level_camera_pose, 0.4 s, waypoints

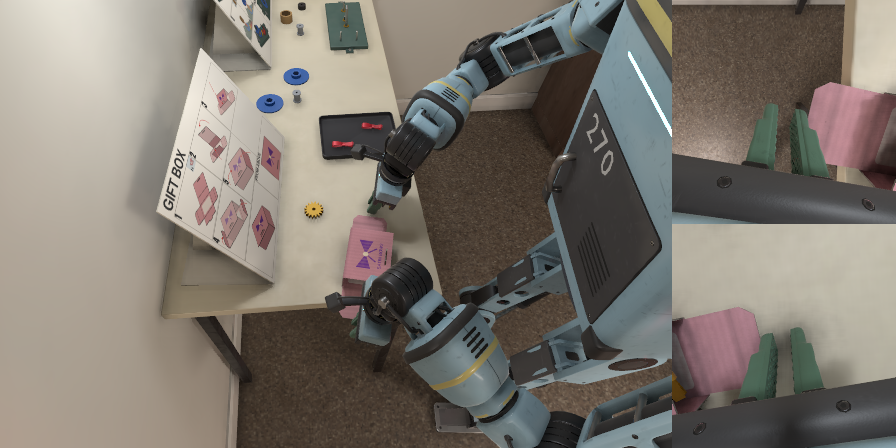R 91 776 567, -26 96 5, 15 -1 99, 14. L 46 776 276, -27 96 4, 16 1 99, 13. Base. Camera 1574, 1 83 55, 100 -1 0
R523694392474596505515499599014 L512694319473596504516501599013 B500500500

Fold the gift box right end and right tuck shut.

R522696390474596505515499599014 L512696321473596504516500599013
